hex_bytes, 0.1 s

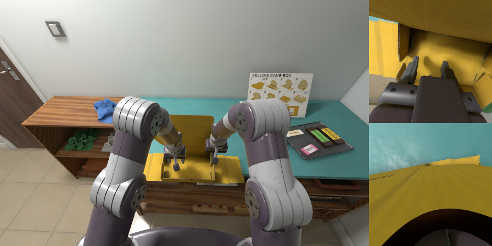R 145 660 458, 1 98 18, 100 0 -4, 0. L -41 681 441, 3 98 18, 100 -2 -5, 56. Base. Camera 1541, 0 69 72, 100 0 0

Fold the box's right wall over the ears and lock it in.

800800800800800800FFF7E67377477C48A87F98B4800800800
